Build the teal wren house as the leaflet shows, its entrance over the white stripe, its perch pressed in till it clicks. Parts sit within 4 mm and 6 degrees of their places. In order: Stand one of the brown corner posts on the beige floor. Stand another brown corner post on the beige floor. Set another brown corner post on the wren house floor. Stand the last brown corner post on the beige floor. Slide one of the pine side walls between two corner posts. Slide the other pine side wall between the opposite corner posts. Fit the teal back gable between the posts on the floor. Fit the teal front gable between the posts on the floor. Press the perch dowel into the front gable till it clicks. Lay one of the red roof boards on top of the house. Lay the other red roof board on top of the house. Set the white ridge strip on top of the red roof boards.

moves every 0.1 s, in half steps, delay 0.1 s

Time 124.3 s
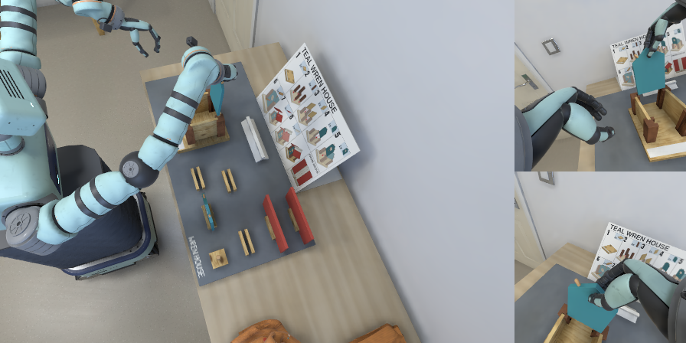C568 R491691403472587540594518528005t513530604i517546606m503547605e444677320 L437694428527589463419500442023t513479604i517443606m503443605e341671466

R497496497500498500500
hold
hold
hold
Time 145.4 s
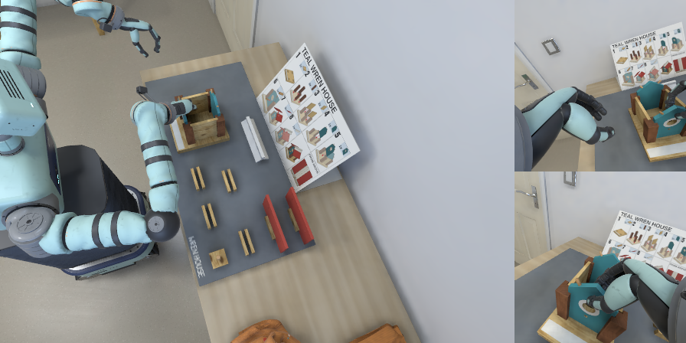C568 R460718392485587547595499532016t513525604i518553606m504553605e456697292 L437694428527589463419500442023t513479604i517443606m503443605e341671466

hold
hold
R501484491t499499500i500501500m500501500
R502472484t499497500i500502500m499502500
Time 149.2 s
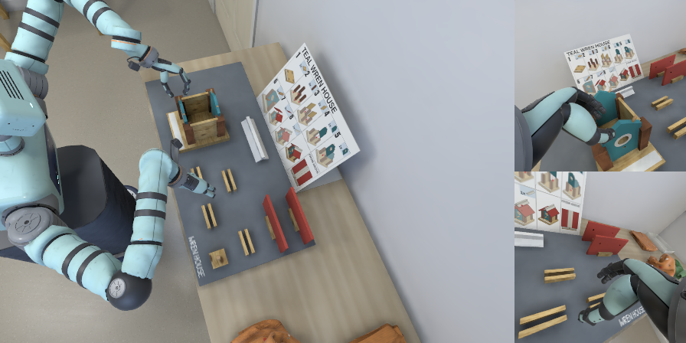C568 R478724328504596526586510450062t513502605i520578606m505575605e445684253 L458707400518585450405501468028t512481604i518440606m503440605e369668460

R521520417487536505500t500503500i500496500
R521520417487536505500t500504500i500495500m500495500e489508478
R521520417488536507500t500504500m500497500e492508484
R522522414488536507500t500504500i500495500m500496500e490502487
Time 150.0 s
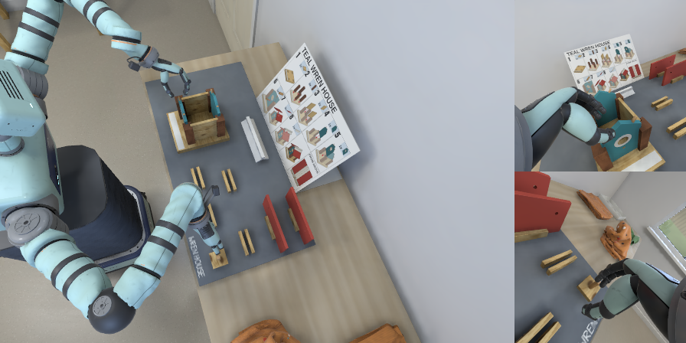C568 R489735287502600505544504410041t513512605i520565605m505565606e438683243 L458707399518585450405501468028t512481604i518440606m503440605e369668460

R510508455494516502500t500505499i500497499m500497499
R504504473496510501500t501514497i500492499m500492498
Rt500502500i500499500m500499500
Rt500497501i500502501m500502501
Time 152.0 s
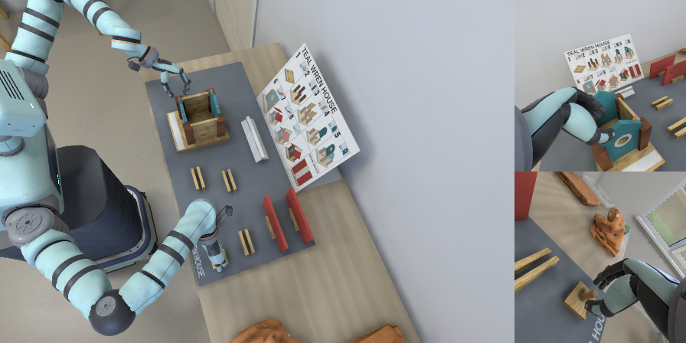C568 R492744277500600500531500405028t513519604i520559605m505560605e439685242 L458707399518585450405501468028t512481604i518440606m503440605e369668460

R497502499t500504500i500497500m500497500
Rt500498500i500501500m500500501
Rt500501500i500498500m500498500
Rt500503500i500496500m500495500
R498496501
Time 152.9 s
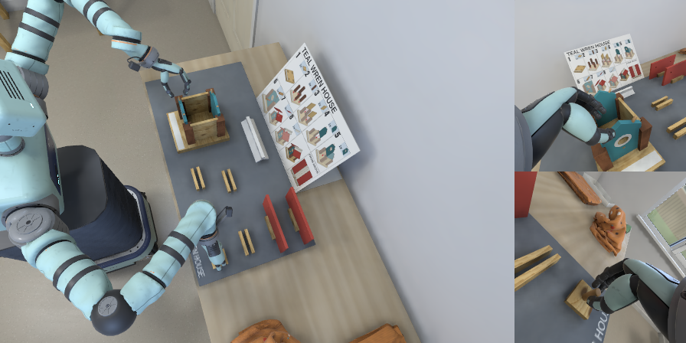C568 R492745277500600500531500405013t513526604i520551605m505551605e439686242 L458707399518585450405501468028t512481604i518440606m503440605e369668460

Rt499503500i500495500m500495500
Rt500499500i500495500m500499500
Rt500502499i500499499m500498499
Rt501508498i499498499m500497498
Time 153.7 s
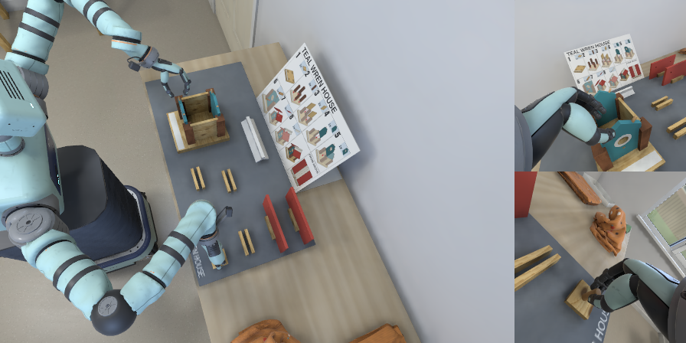C568 R492745277500600500531500405006t513529604i520547605m506547605e439686242 L458707399518585450405501468028t512481604i518440606m503440605e369668460

hold
R498476501t500508498
R495458504
R485460521507506495500
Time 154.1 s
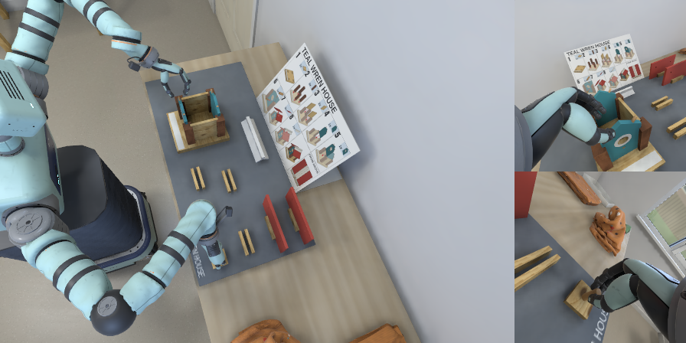C568 R492743277500600500531500405006t513529604i520547605m505547605e439685242 L458707399518585450405501468028t512481604i518440606m503440605e369668460

R476472542515514490500
R471482557523520489500
R469488562527520487500t500510497i499495499
R465492563527522487500t501511496m500494497
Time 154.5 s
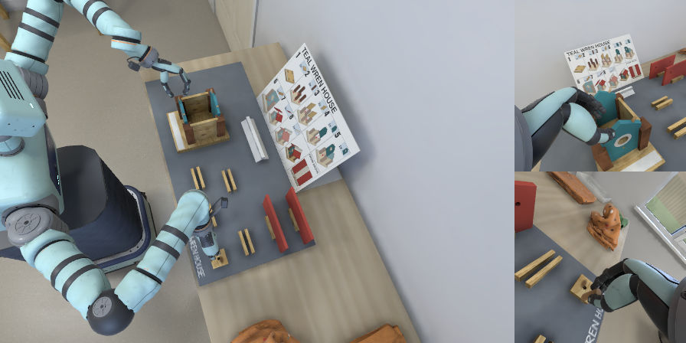C568 R488737286507599511523509403006t513528604i520546605m505547605e438684242 L458707399518585450405501468028t512481604i518440606m503440605e369668460

R464492566527522487500t501512496i499494498m500493497
R464494568527522487500
R464494566527522487500
R464496566529522486500
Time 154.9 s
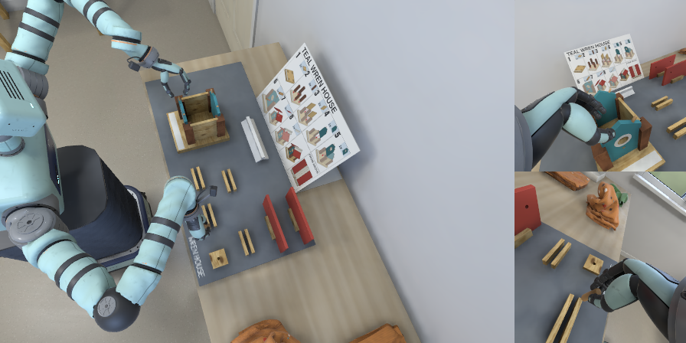C568 R481736301521594528508527404005t513529604i520546605m505547605e440687244 L458707399518585450405501468028t512481604i518440606m503440605e369668460

R464496568529522486500
R464496568527522487500
R464498568527520487500
R464500568529520486500
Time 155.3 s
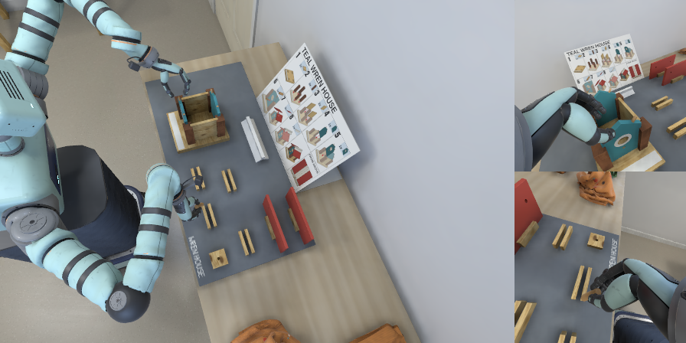C568 R474735316536583542496546411005t513529604i520546605m505547605e445691248 L458707399518585450405501468028t512481604i518440606m503440605e369668460

R464500568529522486500e528540543
R466500565527522487500e527538547
R466500565527520487500t500508498i499496499m500495498e524522551 L497500499
R464500568529520486500m500495497e522512556 L499512492
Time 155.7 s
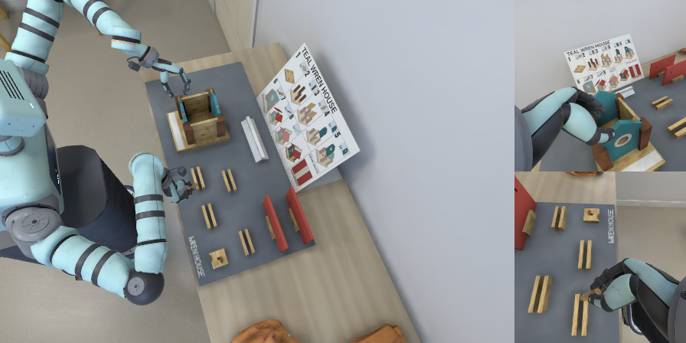C568 R468735330550570550489563423005t513529604i520546605m505547605e450699257 L458707399518585450405501468028t512481604i518440606m503440605e369668460

R464502568529522486500t500510497i499495498m499494497e520506561 L502524484498500501500t500498500i500502500m500502500
R464502568527522487500t501512496e518498568 L505528479t501495499i500504499m500502499
R464502568527522487500t501513496i499495498m499493497e516492573 L505530479t500498500i500503500m500502500
R464504568527520487500i498494498e511490577 L503528481t500496499i500503499m500502499
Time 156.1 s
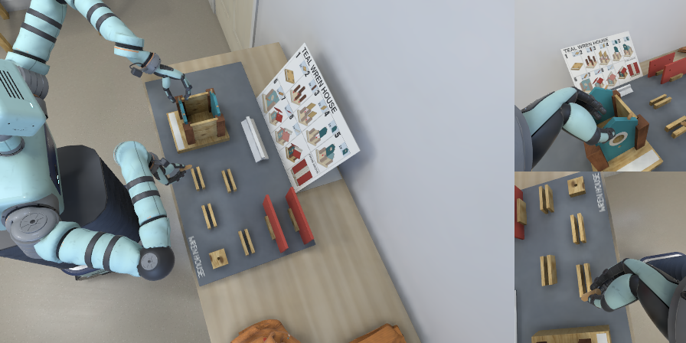C568 R460735347567551553485580442005t513529604i520546605m505547605e455699271 L459712397517585449405500468025t513480604i518442605m503441605e372669460

R464504568527520487500m500492497e506484581 L502520484t501487497i500509498m500505499
R464504568529522486500e500482588 L499510492t500498500i500504500m500504500
R464506568529522486500e494482593 Lt500500501m500504501
R466506567527520487500e483468597 L497496499t499502502i500501501m500503501
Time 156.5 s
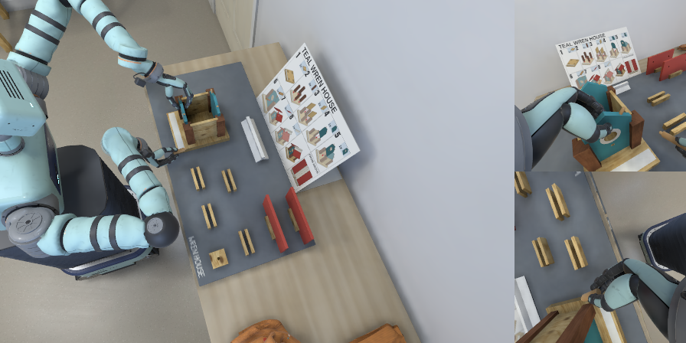C568 R453736362581532550486592463005t513529604i520546605m505546606e456695291 L460718394517584449405500468011t513471603i518449604m503446604e375670459

R466506567527520487500e473454599 Lt500499501i500503500m500505500
R466506567527522487500e464458600 Lt500497500i500504500m500505500
R469504564525520488500e458468594 Lt500496500i500504500m500505500
R482504557522516489500e462480573 Lt500496500i500504500m500505500
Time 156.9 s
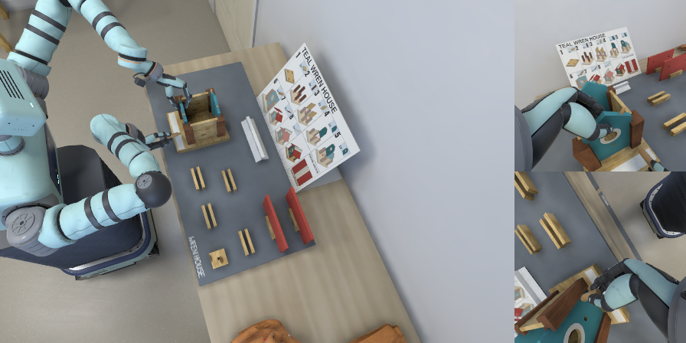C568 R447738376590515542492598482005t513529604i520546605m505546606e450686314 L460718394517584449405500468011t513473604i518450605m503450605e375670459

R497502546517512493500e470490550 Lt500501500i500505500m500501500
R514500529510506498500e487494520 Lt501493497i500504498m500503498
R524498512504502500500e499494498 Lt502477491i499513494m501507496
R519496503e500494496 L500500496t504465482i499520489m501511494
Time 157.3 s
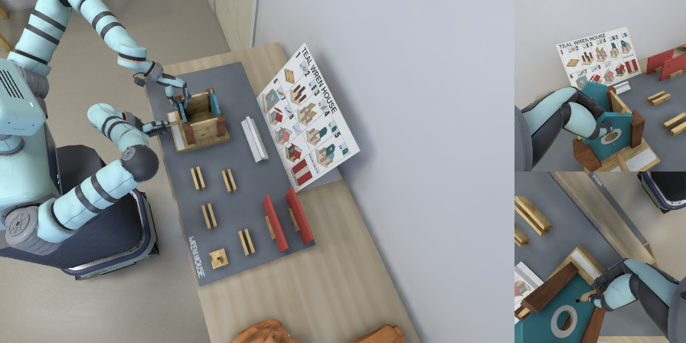C568 R445739388595503532498600498005t513529604i520546605m505546606e443682326 L459717394517584449405500468006t513472604i518454605m503453605e375670459

Re503504497 L499504496t505464479i498522487m501513493
Li499523487
hold
Lm500514493
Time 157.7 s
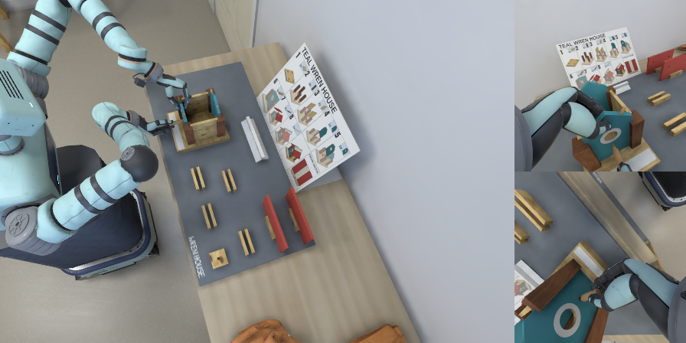C568 R447739389595503532497600499005t513529604i520546605m505546606e443681326 L459718394518584449405501468002t513469604i518454605m504453605e375670459

hold
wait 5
R500496496
hold
hold
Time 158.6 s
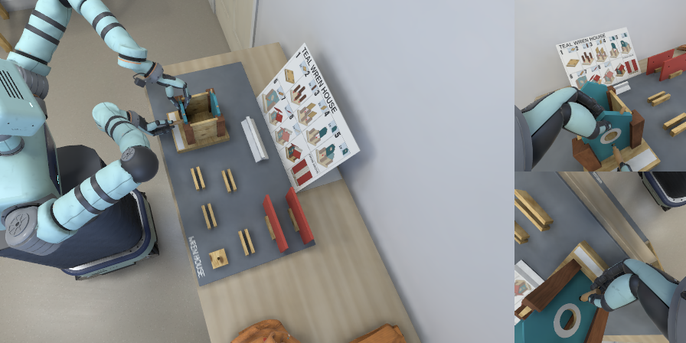C568 R447739389595503532497600499005t513529604i520546605m505546606e443681325 L460718394518584449405501468002t513469604i517454605m504454605e375670459

R499498498
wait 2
R501496497499498503500 L499504498
R503496497498494505500e506494487 L499506498
R506498498498496505500 L499508496
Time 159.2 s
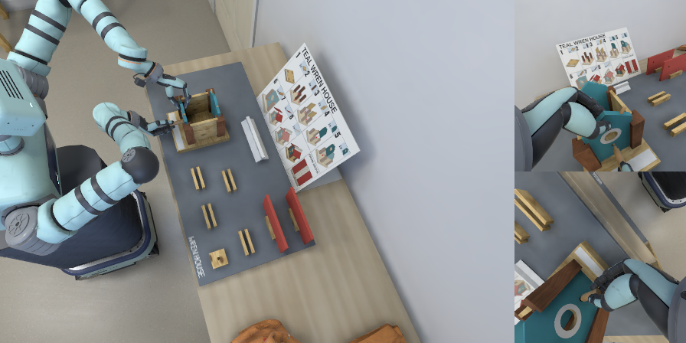C568 R448739389594505533496600498005t513529604i520546605m505546606e443681325 L460718394518584449405501468002t513469604i517454605m504454605e375670459

R508498499499498503500e502492493 L497510497
L499510498
hold
hold
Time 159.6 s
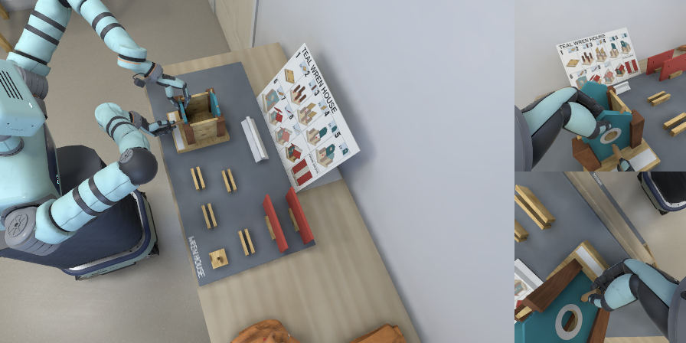C568 R449739389594506535494600497005t513529604i520546605m505546606e443679324 L459718394518584449405501468002t514469604i518454605m504454605e375671459

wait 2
R507498502t501517494i499492497m499490495 L499512496t502471485i499520490m501512494
R512498502t501518493m499490494e499496498 Lt502474487i499517491m500510494
R512496502e497492499 L499514496t501477489i499516492m499510495
R514496503i498493497m501490494e497492499 Lt500479491i499515493m499509496
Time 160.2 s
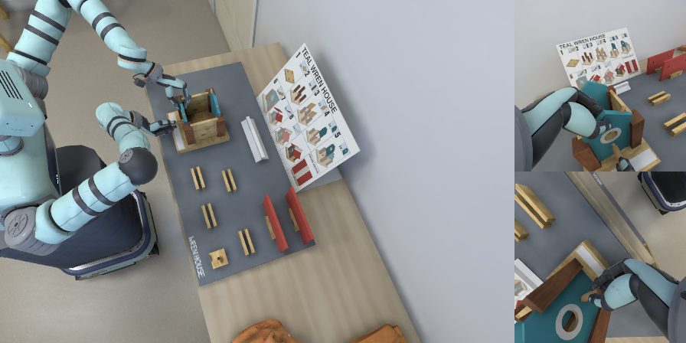C568 R449739389594506535494600497003t513530604i520545605m504546605e443679323 L459718394518584449405501468003t514469604i517454605m505453605e375671459

R519500503e500492496 L499514498t501480491i499514494m501508496
R519500503e497492499 Lt501481492i500514494m501508496
R516498502t500515495i497492497 Lt501482492i502514494
Lt501483493i501513495
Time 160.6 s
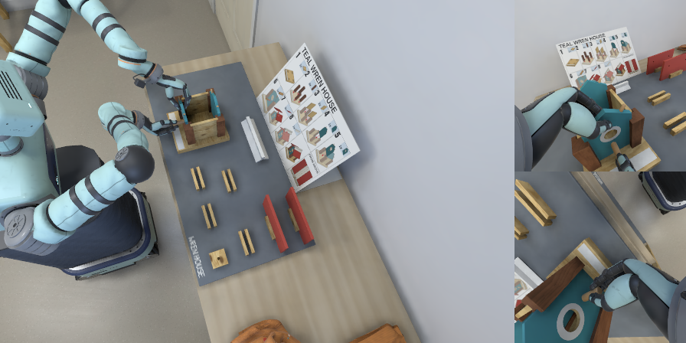C568 R451739390593507535494600497003t512531604i521545605m507548606e442677324 L459719394518584449405501468003t514468603i516453605m504452605e376671459

L496506495m500508497
Rt502516494i498493497
hold
R504496499 Lt500484493m501509496
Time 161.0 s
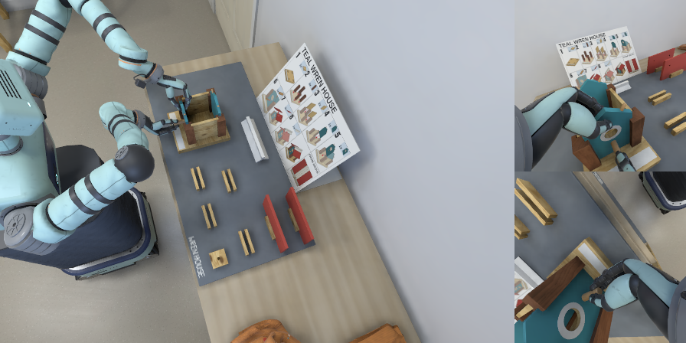C568 R451739390594506535494600497004t512530604i520544605m507548606e442676324 L460719394518584449405501468003t515468603i519452605m503452606e376671459

R499496498e495494504 Lt499484494
R497498497e491486506
R494498496e495490504
Rt503513496i497495498m497489495e496494501
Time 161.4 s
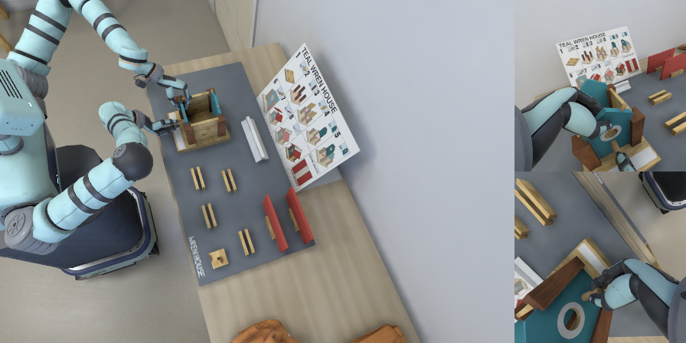C568 R451739390594506535494600497004t512530604i521544605m507548606e441674324 L460719394518584449405501468003t515469604i519453605m504453605e376671459

Rt502510496i498496498m497490495 Lt500482493i498511495m500507497
Rm498489494
Rt503511497m500489495
Rt503512496i498495498m500489495
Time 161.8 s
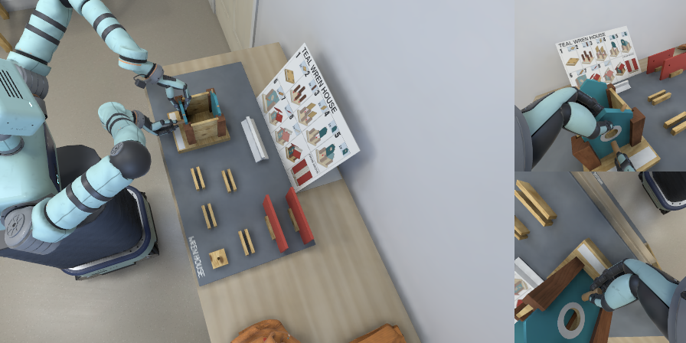C568 R451739390594506535494600497004t512530604i520545605m504548606e440673325 L459719394518584449405501468003t515470604i518454605m503453605e376671459

Rt502511496m500490495
Rt502511496
hold
Rt502509497i499496498m499492496 Lt500486495i499508497m501505498
